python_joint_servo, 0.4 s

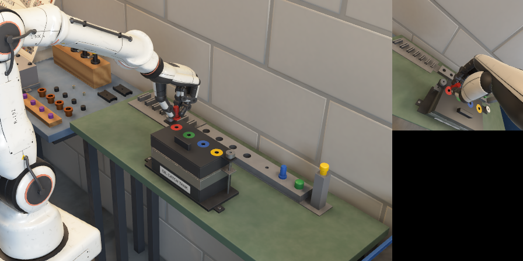R joints 3 -8 128 -26 22 20, 581 -34 191, 9 -3 -100, 97 -21 9, 5, tips 22 53 175, 33 79 178, 9 79 178, -14 61 79, -31 59 72. Torso joints 505. Base. Camera -577 -896 1059, 69 47 -54, 57 -82 2
arm.servo_j([0.056, -0.142, 2.238, -0.447, 0.381, 0.351])
arm.gripper.move(0.005)
arm.move_thumb(0.022, 0.053, 0.175)
arm.move_index(0.033, 0.079, 0.178)
arm.move_middle(0.009, 0.079, 0.178)
arm.move_ring(-0.014, 0.061, 0.079)
arm.move_little(-0.031, 0.059, 0.072)
torso.move(0.505)
base.move(0.000, 0.000, 0.000)

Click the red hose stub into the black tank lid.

arm.servo_j([0.057, -0.124, 2.252, -0.452, 0.353, 0.374])
arm.gripper.move(0.000)
arm.move_thumb(0.025, 0.087, 0.160)
arm.move_index(0.029, 0.059, 0.170)
arm.move_middle(0.008, 0.060, 0.168)
arm.move_little(-0.030, 0.059, 0.073)
